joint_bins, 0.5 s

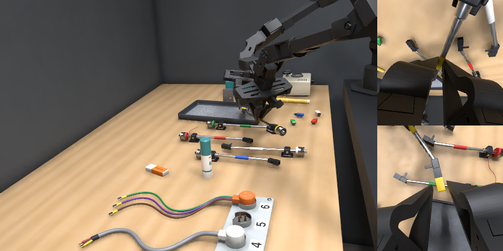R joints 30 34 82 37 50 79, 489 -114 72, 4 55 -84, 93 28 23, 24. L joints 52 40 67 2 48 1, 434 -15 77, 24 -35 -91, 77 64 -4, 7. Camera 291 922 423, 33 -88 -36, -94 -32 -8

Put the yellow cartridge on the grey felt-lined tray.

128 129 127 128 127 128 23 127 128 129 129 129 127 7
